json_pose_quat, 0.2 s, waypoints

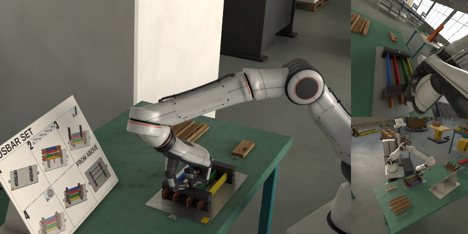R 416 353 913, -1 -6 -100, -32 -95 6, 0, tips 23 51 154, 26 80 156, 9 62 99, -14 58 88, -30 56 80. Base. Camera -545 1387 1772, 64 -65 -41, -70 -72 4
{"arm": {"position": [0.416, 0.353, 0.913], "rotation": [0.031, 0.986, -0.161, -0.001], "gripper": 0.000, "thumb": [0.023, 0.051, 0.154], "index": [0.026, 0.080, 0.156], "middle": [0.009, 0.062, 0.099], "ring": [-0.014, 0.058, 0.088], "little": [-0.030, 0.056, 0.080]}, "base": [0.000, 0.000, 0.000]}

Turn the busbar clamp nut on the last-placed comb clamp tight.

{"arm": {"position": [0.416, 0.354, 0.907], "rotation": [0.031, 0.954, -0.297, -0.010], "thumb": [0.026, 0.058, 0.152], "index": [0.027, 0.073, 0.154], "middle": [0.009, 0.062, 0.098], "ring": [-0.014, 0.058, 0.087]}}
